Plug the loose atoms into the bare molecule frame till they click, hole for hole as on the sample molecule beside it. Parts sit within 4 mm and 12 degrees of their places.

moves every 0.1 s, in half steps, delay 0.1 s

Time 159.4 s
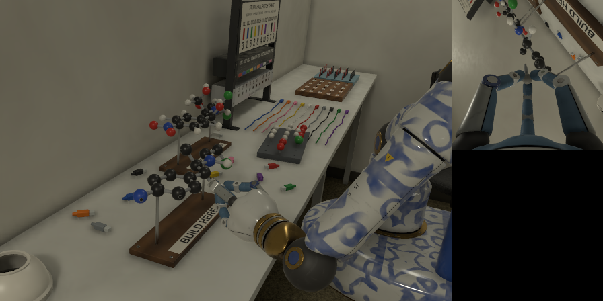C521 R502594436450500587420537453013t500486646i512506646m487508646e582528393

R444524462523476492500
R452520481519480493500
R464514494516482496500
R478508501510488498500i485492491m514490491
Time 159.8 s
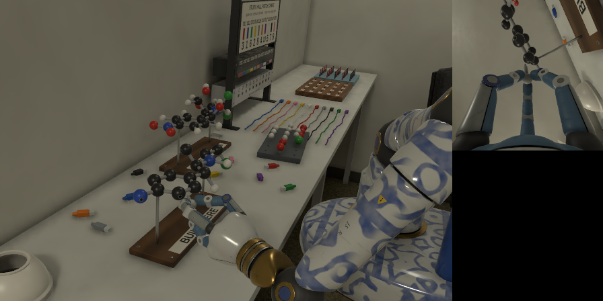C521 R490598428436490576430549448013t500486646i512506646m487508646e580539387

hold
hold
hold
R499502504
R498504511500502502500
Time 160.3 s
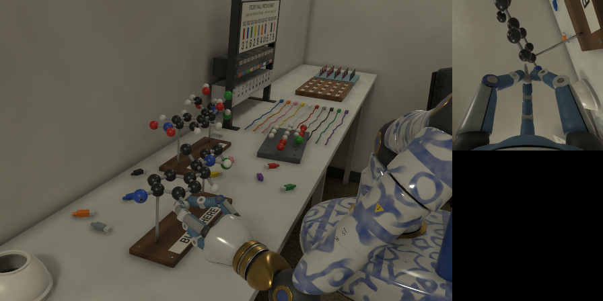C521 R488599428433489574432551446013t500486646i512507646m486507646e579541386

R497504511
R498502507
R499500506
R498498507
